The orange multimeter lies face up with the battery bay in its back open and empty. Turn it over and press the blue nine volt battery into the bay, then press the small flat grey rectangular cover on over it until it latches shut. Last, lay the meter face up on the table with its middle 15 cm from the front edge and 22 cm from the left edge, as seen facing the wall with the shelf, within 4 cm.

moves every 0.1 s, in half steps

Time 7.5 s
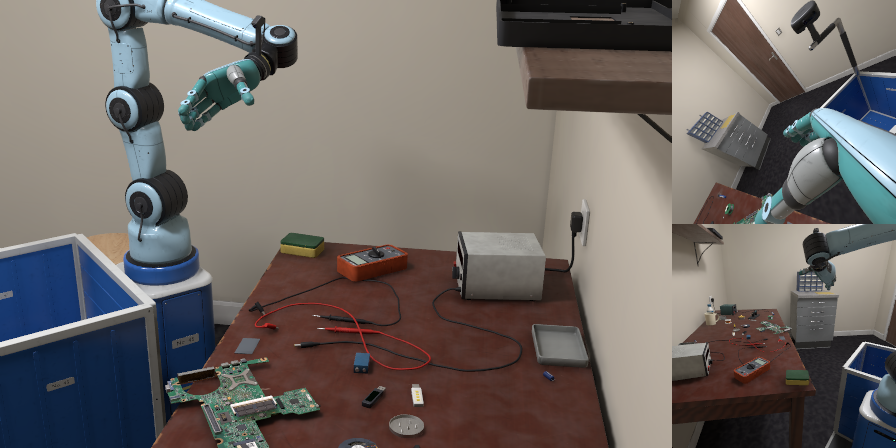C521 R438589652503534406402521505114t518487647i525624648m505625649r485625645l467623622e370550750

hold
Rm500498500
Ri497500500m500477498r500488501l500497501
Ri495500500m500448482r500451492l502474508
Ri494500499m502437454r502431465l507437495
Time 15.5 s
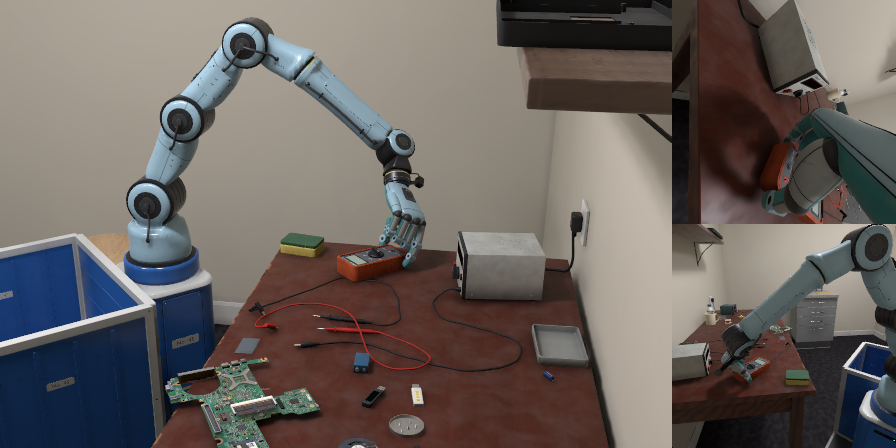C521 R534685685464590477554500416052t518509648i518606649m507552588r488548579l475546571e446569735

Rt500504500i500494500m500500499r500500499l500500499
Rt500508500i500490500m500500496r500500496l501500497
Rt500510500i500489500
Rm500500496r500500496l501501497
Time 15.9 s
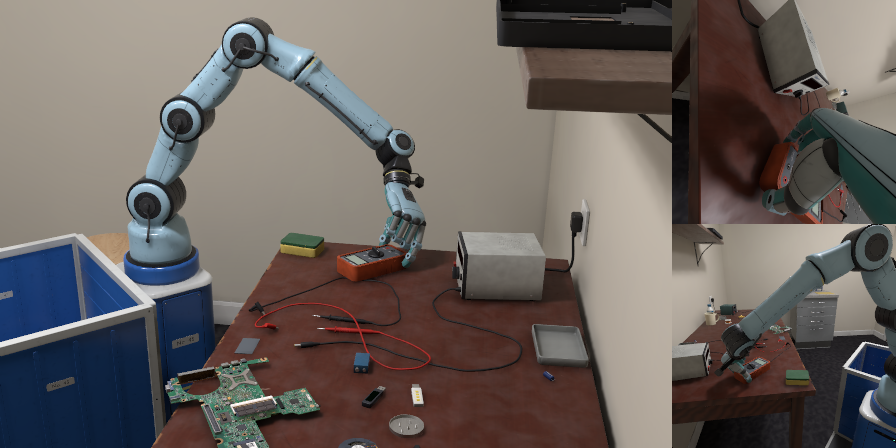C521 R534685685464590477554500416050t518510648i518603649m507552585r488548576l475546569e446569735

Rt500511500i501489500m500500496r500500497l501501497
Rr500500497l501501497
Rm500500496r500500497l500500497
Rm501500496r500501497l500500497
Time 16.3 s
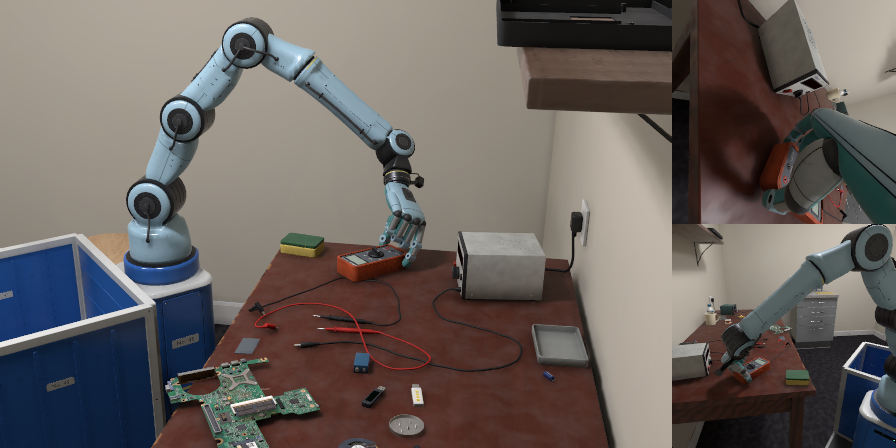C521 R534685685464590477554500416049t518510648i518603649m507552581r489548572l475548565e446569735

Rr500501497
Rm500500497r499501497l500501497
R500498500501498499500
R496488498502498496500m500501498r499501498
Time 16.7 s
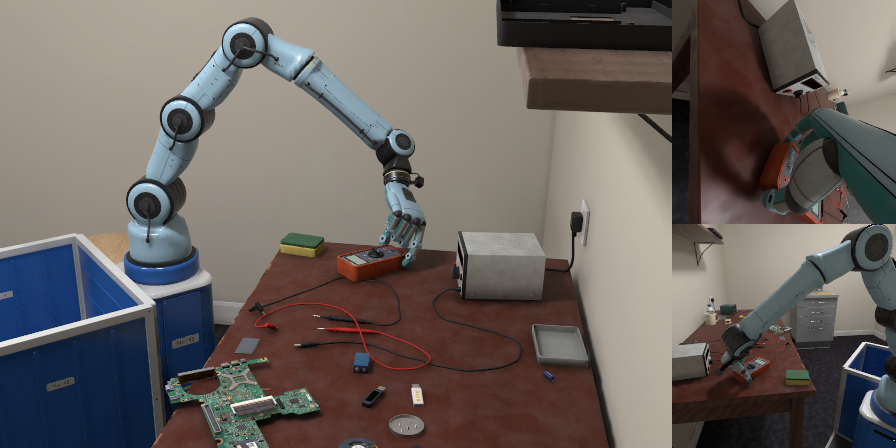C521 R534685685464591477554500416049t518510648i518603649m507552576r488549568l474548561e446569735

R490474495503498494500r500502499l500501499
R483446488506500489500
R475420482512500483500
R467400476513500479500
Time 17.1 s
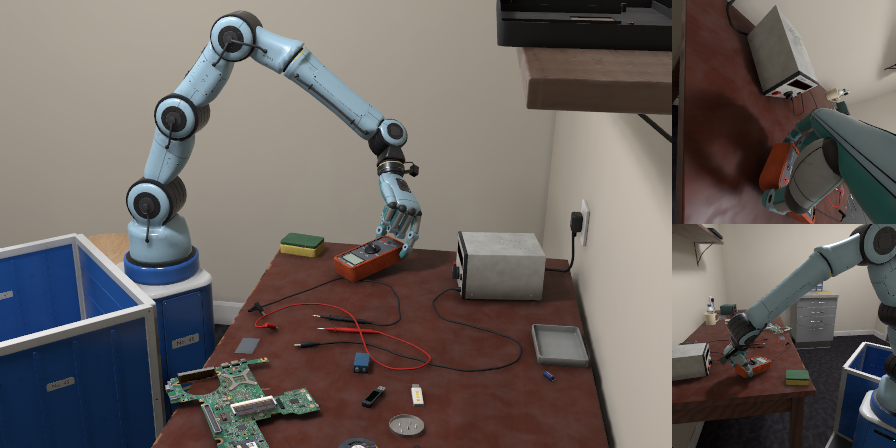C521 R532677683470594481554500416050t518510648i518603649m508553575r488550567l474549561e440565735

R458390473516500476500
R449392466515500478500
R439398461515500478500
R438412460513502479500
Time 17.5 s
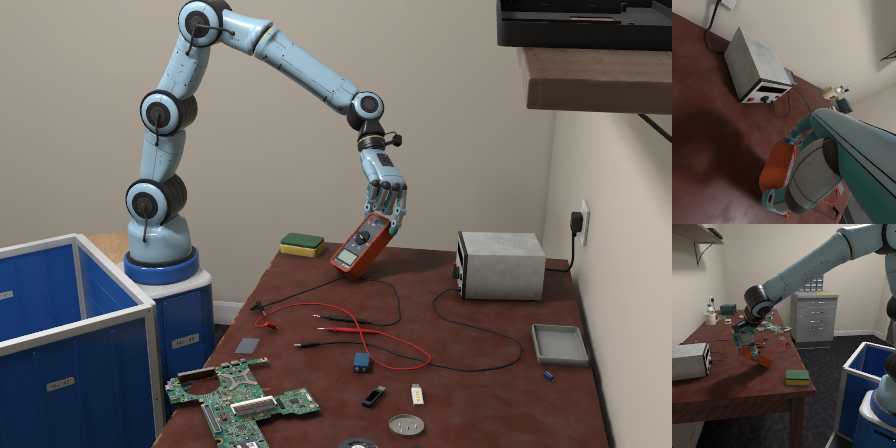C521 R525662679481597488554500416050t518510648i518603649m508553575r488550567l474549561e422557734

R444424464512506478500
R467446476512512475500
R490464493514518471500
R515482508514524468500
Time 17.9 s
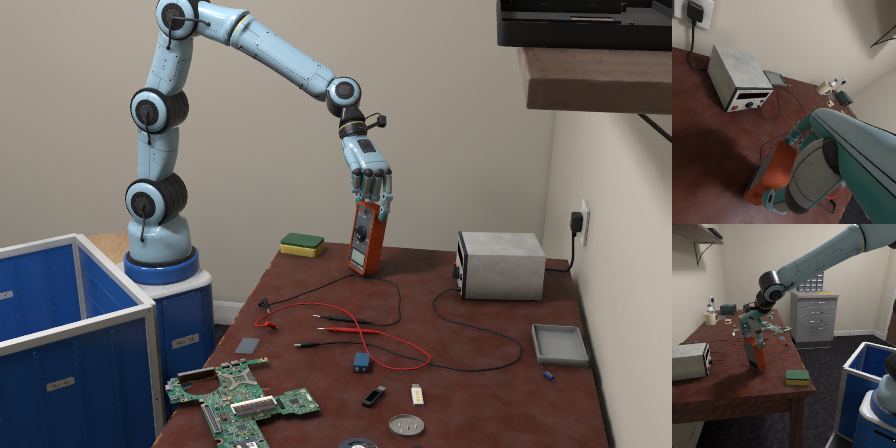C521 R519652675494600495550499413050t518510648i518603649m508553575r488550567l474549561e409553735

R532490519514528465500
R540496525512530464500
R544500530514532462500
R546500531512530461500
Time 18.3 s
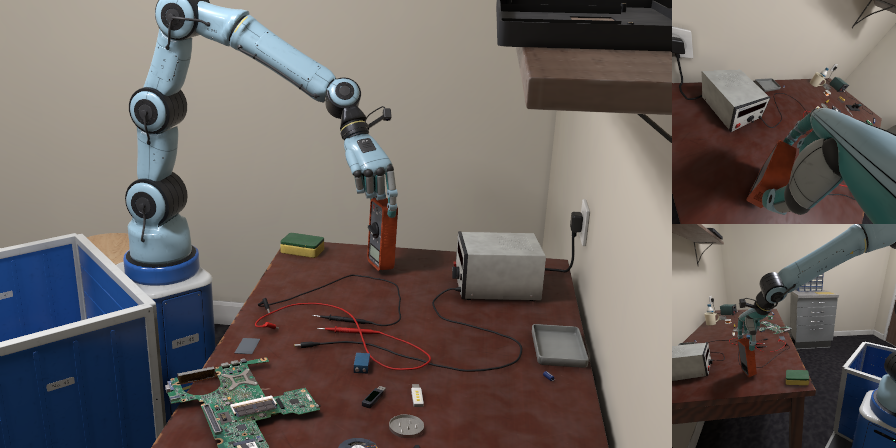C521 R527652679517599503533497406050t518510648i518603649m508553575r488550567l474549561e408553736

R544502530515530461500
R533506526512528464500
R519514523512526466500
R488522514509520475500
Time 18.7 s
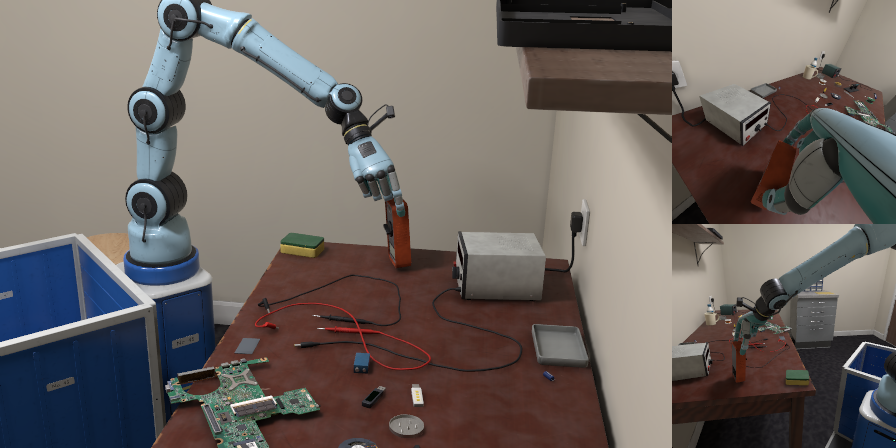C521 R533653683537593505517498401050t517510648i518603649m508553575r488550567l474549561e409554737

R457532504506514483500
R428540496
R408552490
R401570489
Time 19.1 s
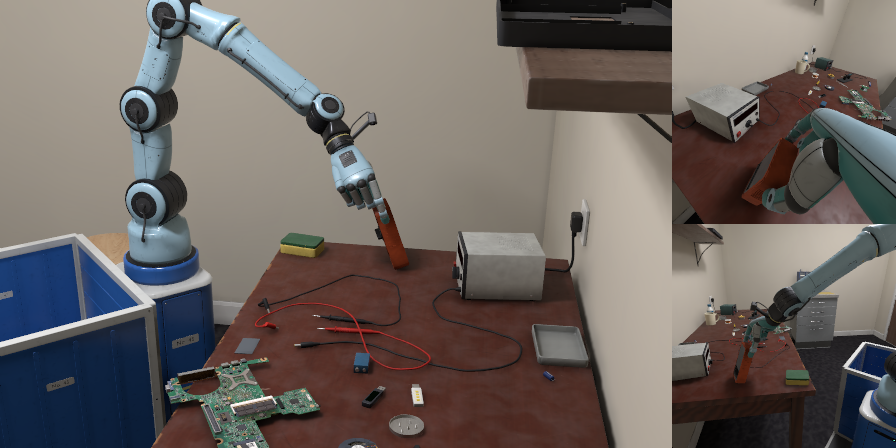C521 R525657683542590505513499401049t518511648i518604649m508553575r488550567l474549561e403553738

R404580489
R415588489
R428586491e493506496
R444578493
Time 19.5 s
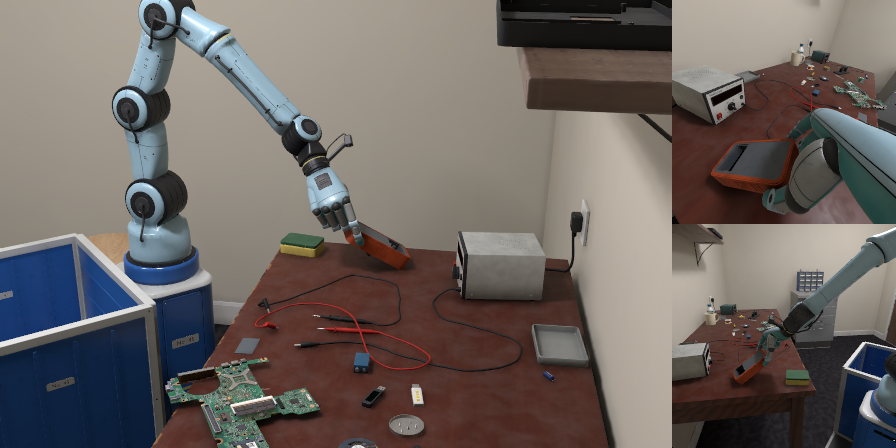C521 R509671681542591505513499401050t518511648i518604649m508553575r488550567l474549561e398554739

R458568496
R472550496t502510499i500488500m500501499r500501499
R482532498
hold
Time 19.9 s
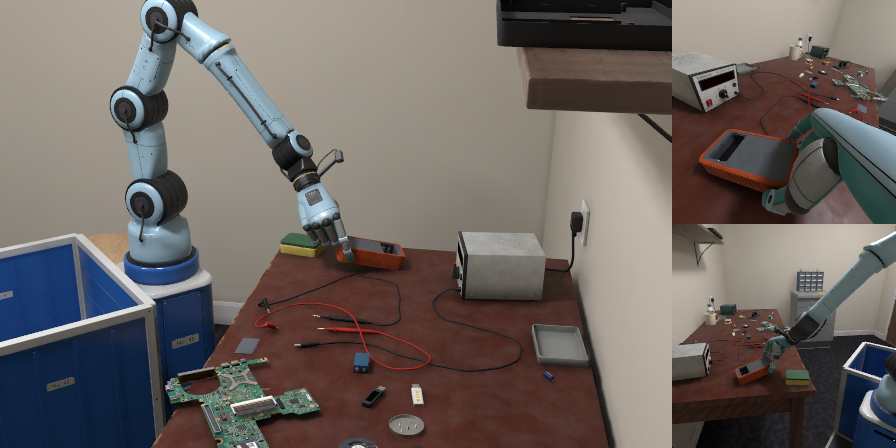C521 R505679681542591505513500401050t519510648i518603649m508554575r488551567l474549561e399555738

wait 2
R500500500
hold
R500500500
R500500500501500499500t500506500i500495500
Rt500501500i501500500
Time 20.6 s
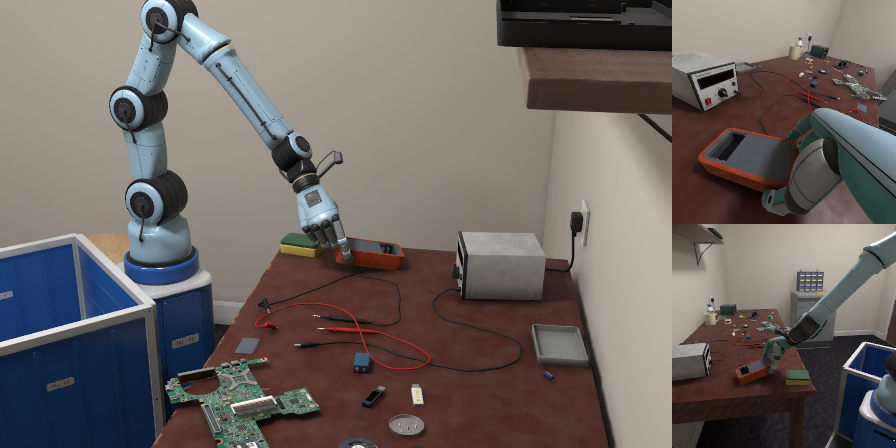C521 R505680681542591505513500401051t518510648i517603649m508554574r488551567l474549561e399556738

Rt500499500i500501500
hold
Rt501499500i500501500
Rt500499500
